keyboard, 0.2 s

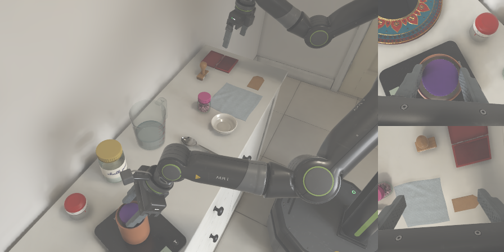R 180 652 1047, -14 99 6, 63 4 78, 110. L -144 726 367, -57 81 -15, -27 -1 96, 55. Camera 1664, 1 74 67, 100 -1 0

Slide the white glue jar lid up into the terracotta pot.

L> d1 f5 s1 x9
